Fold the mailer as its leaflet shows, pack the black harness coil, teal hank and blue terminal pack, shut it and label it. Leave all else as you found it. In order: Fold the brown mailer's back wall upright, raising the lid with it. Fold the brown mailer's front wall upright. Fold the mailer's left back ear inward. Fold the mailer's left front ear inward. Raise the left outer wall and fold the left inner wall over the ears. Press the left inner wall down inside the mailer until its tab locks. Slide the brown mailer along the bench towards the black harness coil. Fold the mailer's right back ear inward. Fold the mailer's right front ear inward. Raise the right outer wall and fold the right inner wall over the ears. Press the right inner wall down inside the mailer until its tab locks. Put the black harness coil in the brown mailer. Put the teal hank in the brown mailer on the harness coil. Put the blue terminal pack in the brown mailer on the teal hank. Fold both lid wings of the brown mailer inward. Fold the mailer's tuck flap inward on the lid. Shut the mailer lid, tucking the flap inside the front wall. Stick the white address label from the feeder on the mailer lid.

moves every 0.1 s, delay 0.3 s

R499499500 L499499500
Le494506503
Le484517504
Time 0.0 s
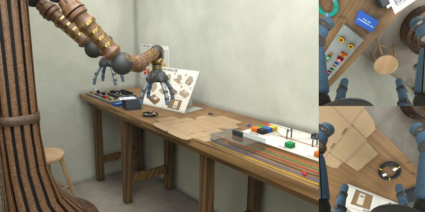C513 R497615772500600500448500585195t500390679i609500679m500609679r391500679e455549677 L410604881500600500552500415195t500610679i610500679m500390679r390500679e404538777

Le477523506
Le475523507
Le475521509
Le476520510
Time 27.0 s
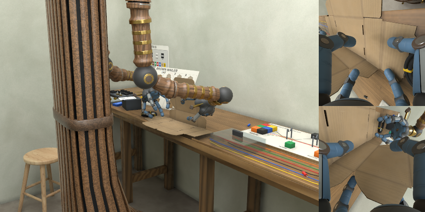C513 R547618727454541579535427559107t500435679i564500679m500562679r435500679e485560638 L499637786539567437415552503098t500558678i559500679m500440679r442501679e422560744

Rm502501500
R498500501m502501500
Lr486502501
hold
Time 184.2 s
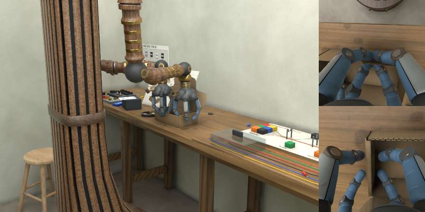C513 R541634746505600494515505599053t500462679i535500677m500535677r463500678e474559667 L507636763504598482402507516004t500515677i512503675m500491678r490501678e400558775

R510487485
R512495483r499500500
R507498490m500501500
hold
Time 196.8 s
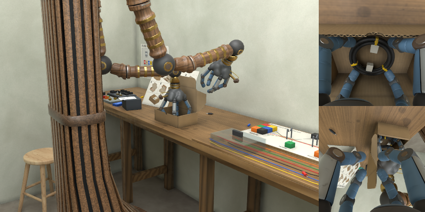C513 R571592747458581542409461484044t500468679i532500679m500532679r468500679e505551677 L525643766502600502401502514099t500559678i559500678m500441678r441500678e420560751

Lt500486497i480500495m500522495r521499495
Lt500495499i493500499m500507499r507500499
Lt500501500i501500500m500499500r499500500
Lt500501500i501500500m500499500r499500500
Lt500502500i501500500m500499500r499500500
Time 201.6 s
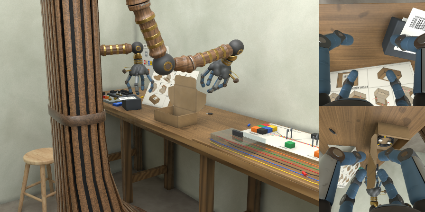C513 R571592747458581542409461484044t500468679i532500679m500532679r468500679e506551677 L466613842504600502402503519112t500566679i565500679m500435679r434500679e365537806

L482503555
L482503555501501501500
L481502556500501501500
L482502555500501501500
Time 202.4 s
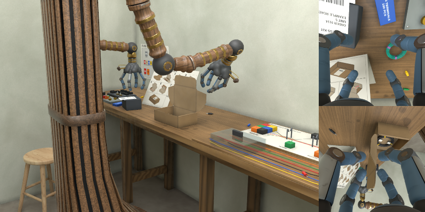C513 R571592747458581542409461484044t500468679i532500679m500532679r468500679e505551677 L450618896500600499403501523112t500566679i565500679m500435679r434500679e373523828

L497508522
hold
hold
hold
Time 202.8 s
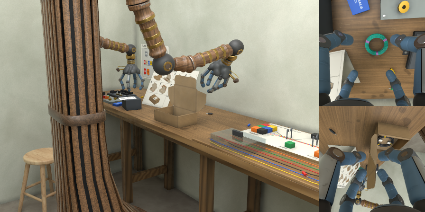C513 R571592747458581542409461484044t500468679i532500679m500532679r468500679e505551677 L448622910500600499403501523112t500566679i565500679m500435679r434500679e382519836

L499499498
hold
L500500498
hold
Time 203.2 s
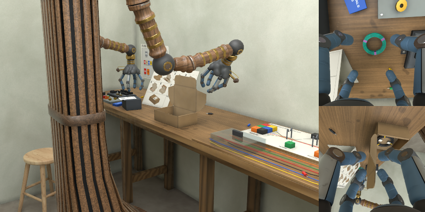C513 R571592747458581542409461484044t500468679i532500679m500532679r468500679e505551677 L448622910501600500403500523112t500566679i565500679m500435679r434500679e382519835

hold
hold
Le508504499
Le510512493
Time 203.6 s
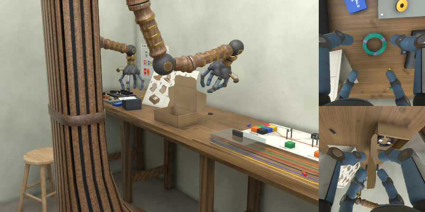C513 R571592747458581542409461484044t500468679i532500679m500532679r468500679e505551677 L448623910500600500403500523112t500566679i565500679m500435679r434500679e382519835

Le514517489
Le515517489
L500498499e518520486
Le523527480
Le519519486
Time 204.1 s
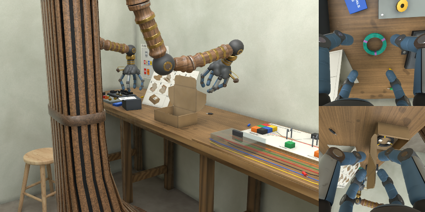C513 R571592747458581542409461484044t500468679i532500679m500532679r468500679e505551677 L448623910500600500403500523112t500566679i565500679m500435679r434500679e383522833

Le516513491
Le517512492
Le517511492
Le521513490
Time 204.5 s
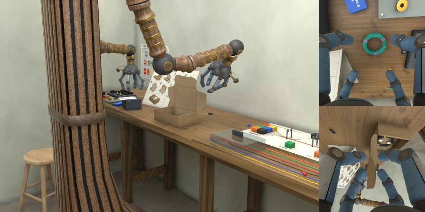C513 R571592747458581542409461484044t500468679i532500679m500532679r468500679e505551677 L448622910501600500403501523112t500566679i565500679m500435679r434500679e390532825

L500500497500500501500
hold
hold
hold
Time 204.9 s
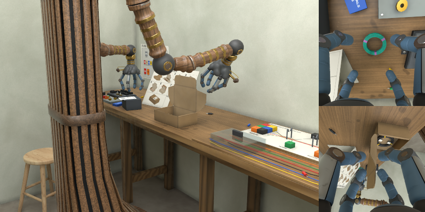C513 R571592747458581542409461484044t500468679i532500679m500532679r468500679e505551677 L448623910501600500403501523112t500566679i565500679m500435679r434500679e395536821

hold
Le499496505
hold
hold
hold
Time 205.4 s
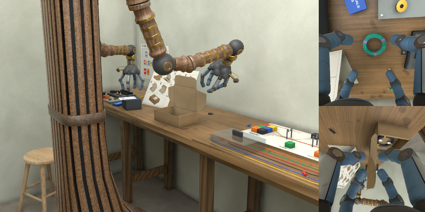C513 R571592747458581542409461484044t500468679i532500679m500532679r468500679e505551677 L448623910500600500403500523112t500566679i565500679m500435679r434500679e395535821

hold
L499500498
L499501498
Re505504497 L500502498e500501504
R500499499e508507493 L500504499e500505504
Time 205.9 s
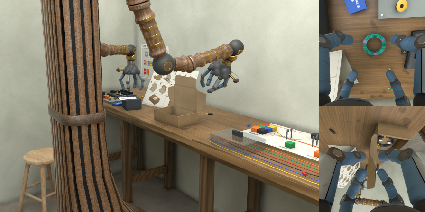C513 R571592747458581542409461484044t500468679i532500679m500532679r468500679e505551677 L448623910500600500403500523112t500566679i565500679m500435679r434500679e394535821

Re508508493 L499506499e502507503
Re508508493 L500507498e502507502
Re509508492 L500508498e502508503
Re509508492 L499509499e502508503
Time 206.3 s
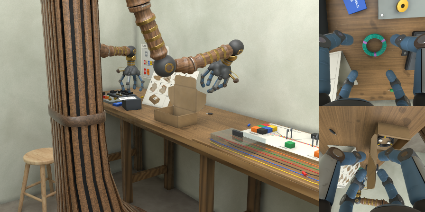C513 R571592747458581542409461484044t500468679i532500679m500532679r468500679e507554675 L448625910500600500403500523112t500566679i565500679m500435679r434500679e394538822

Re509508493 L499508499e502508502
Re508507494 L500507498e502508502
Re507506495 L500506498e502506502
L500505498e502505502
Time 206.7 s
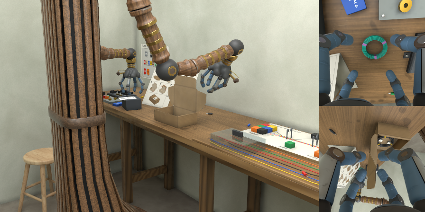C513 R571592747458581542409461484044t500468679i532500679m500532679r468500679e510558670 L448630910500600500403500523112t500566679i565500679m500435679r434500679e394542822

L499503499e502503503
L499501499
hold
hold
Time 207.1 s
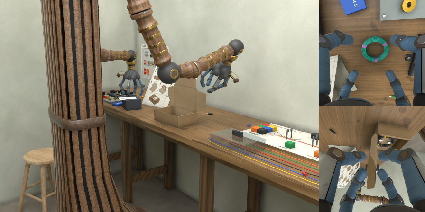C513 R571592747458581542409461484044t500468679i532500679m500532679r468500679e512561669 L448632910500600500403500523112t500566679i565500679m500435679r434500679e394545822

L500500499t500499500m500501500
L501507502e504493509
L501514506t500493499i491500499m500509499r509500499e504488515
L500516505t500497500i498500500m500502500r502500500e504487516
L500516502t500496500i496500500m500505500r505500500e504490512
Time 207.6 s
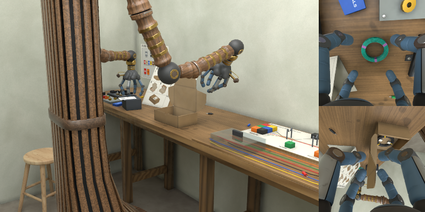C513 R571592747458581542409461484044t500468679i532500679m500532679r468500679e512561669 L448634911500600500403500523111t500565679i565500679m500435679r434500679e394544823

L500515500t500499500i500500501m500500501r501500500e506494508
L500514498r501500500
L500507498t500501500m500499500
L499501498t500501500
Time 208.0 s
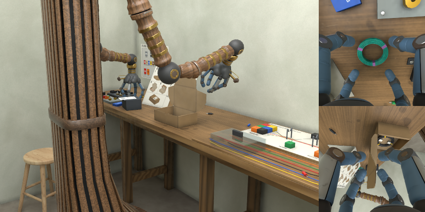C513 R571592747458581542409461484044t500468679i532500679m500532679r468500679e512561669 L449641913499600500403499523101t500561679i561500678m500440679r439500679e396540828

hold
hold
hold
hold
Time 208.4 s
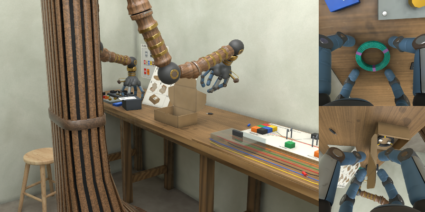C513 R571592747458581542409461484044t500468679i532500679m500532679r468500679e512561669 L448645912500600500403500523102t500561679i561500679m500439679r440500679e396540828

L500498499
L501497499
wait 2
L499499498
hold
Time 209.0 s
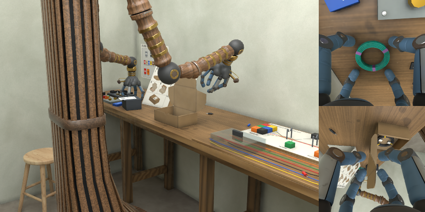C513 R571592747458581542409461484044t500468679i532500679m500532679r468500679e512561669 L449644912500600500403500523102t500561679i561500679m500439679r440500679e396540828

Lt500494500i494500500m500506500r505500500
Lt500489500i489500500m500511500r511500500
Lt500488500i488500500m500512500r512500500
Lt500489500i488500500m500512500r512500500
Lt500496499i494500499m500505499r505500499
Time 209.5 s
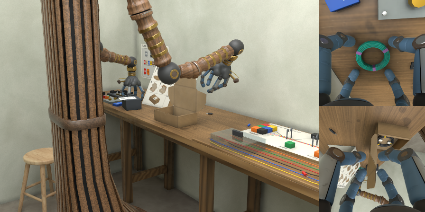C513 R571592747458581542409461484044t500468679i532500679m500532679r468500679e512561669 L449644912500600500403500523096t500557679i558500679m500442679r442500679e396540828

Lt500490496i485500495m500515495r515500495
Lt500484494i477500491m500524491r523500491
Lt500483494i476500491m500525491r524500491
Lt500482494i474500490m500526490r526500490
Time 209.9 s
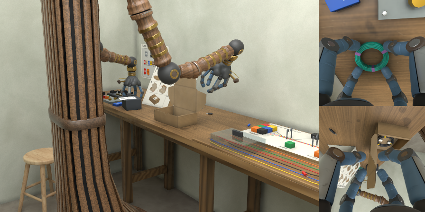C513 R571592747458581542409461484044t500468679i532500679m500532679r468500679e512561669 L449644912500600500403500523075t500547679i547500679m500453679r453500679e396540828

hold
Li475500490r525500490
Lt500483494r524500491
Li476500491m500524491
L500488499
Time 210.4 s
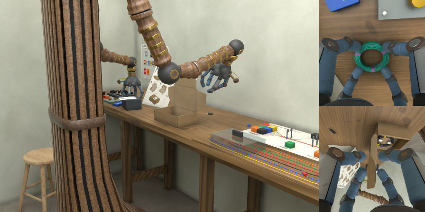C513 R571592747458581542409461484044t500468679i532500679m500532679r468500679e512561669 L449644912500600500403500523071t500545678i545500678m500454678r454500678e396540828

L500470499
L499459498
L499456498t500484494i477500491m500523491r523500491
L499455499e491494503
L499455499e493494504
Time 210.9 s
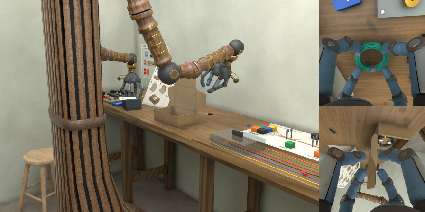C513 R571592747458581542409461484044t500468679i532500679m500532679r468500679e512561669 L449634912500600501403500523072t500545678i545500678m500454678r454500678e391540827

L500467498e496494505
L500484499
hold
hold
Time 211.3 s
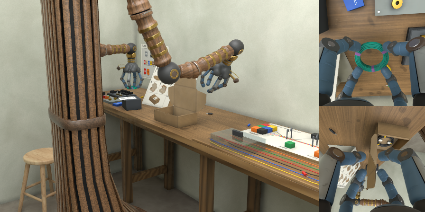C513 R571592747458581542409461484044t500468679i532500679m500532679r468500679e512561669 L449616912500600501403500523072t500545678i545500678m500454678r454500678e386538828

hold
L507497473500500499500
L516497447501499498500
L519497438e496531459
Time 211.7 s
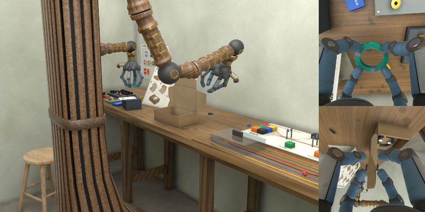C513 R571592747458581542409461484044t500468679i532500679m500532679r468500679e512561669 L449615911500600500403500523072t500545678i545500678m500454678r454500678e386538828

L519497438500499499500e502529460
L520498439500499499500e504526460
L519499440500499499500e506525459
L519499440500499499500e508523458
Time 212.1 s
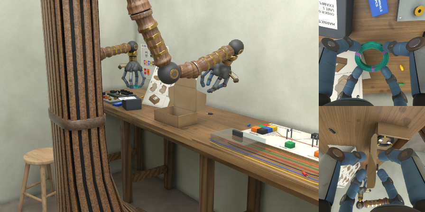C513 R571592747458581542409461484044t500468679i532500679m500532679r468500679e512561669 L457614885503600502402502521072t500545678i545500678m500454678r454500678e383550811

L519499439500498499500i477499491m499524491r523501491e511521456
L518498442e512518458
L517497445499499499500e509513464
L517497446500499499500e493504481
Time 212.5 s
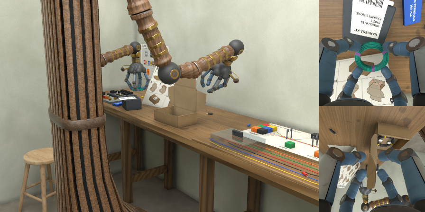C513 R571592747458581542409461484044t500468679i532500679m500532679r468500679e512561669 L465614859505600504402504519072t500545678i545500678m500454678r454500678e385561790

L517498446500499500500e484498493
L516498444499499499500e487499493
L518498441499499499500e491500491
L519498440500499499500e495500493
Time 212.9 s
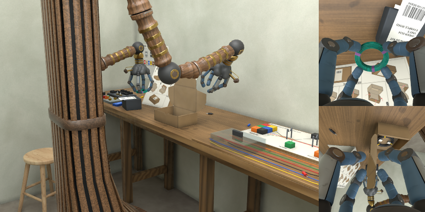C513 R571592747458581542409461484044t500468679i532500679m500532679r468500679e512561669 L472613839505600505402504518072t500545678i545500678m500454678r454500678e382564779

L521497440500499499500e499501494
L523498441499499499500e506503494
L525498443499499499500e513505493
L529499447e522508491
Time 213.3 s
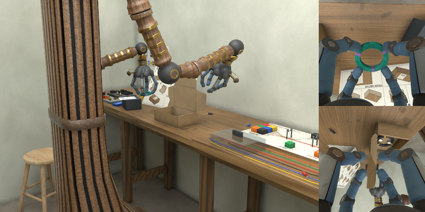C513 R571592747458581542409461484044t500468679i532500679m500532679r468500679e512561669 L480613814507600507401506516072t500545678i545500678m500454678r454500678e377563777

L534499449e530510488
L538500452e536510485
L540500454e541510480
L541501456e543509473
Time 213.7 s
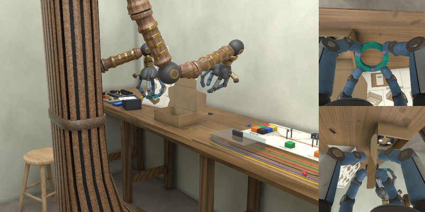C513 R571592747458581542409461484044t500468679i532500679m500532679r468500679e512561669 L494612787508599506401507515072t500545678i545500678m500454678r454500678e386566773

L541502459500500499500e543507471
L537506466500500499500
L530513477499500501500
L522520490498500502500
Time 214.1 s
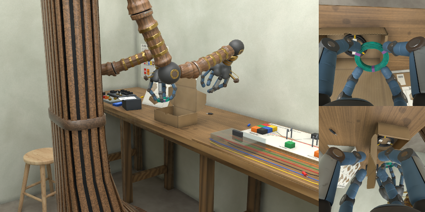C513 R571592747458581542409461484044t500468679i532500679m500532679r468500679e512561669 L513614768508599506401507515072t500545678i545500678m500454678r454500678e404570762

L515525502498500501500
L509526506498500501500
L504524506i477501491r523500491
L502522504499500500500
